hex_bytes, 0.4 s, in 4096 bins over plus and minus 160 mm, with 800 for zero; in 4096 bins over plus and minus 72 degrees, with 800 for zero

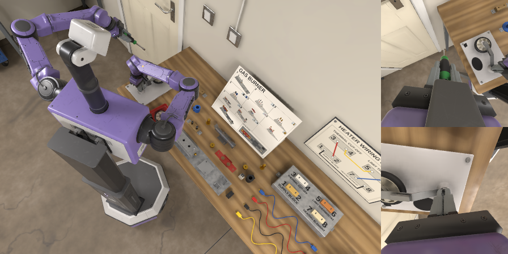R -215 1205 853, 0 100 0, -55 0 -84, 7. L -286 1039 1079, 54 82 20, 12 16 -98, 25. Base. Camera 1250, 6 89 45, 100 -7 0

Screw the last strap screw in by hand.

8008008007FF7FE7E4C4F800800800800800800E76800800800
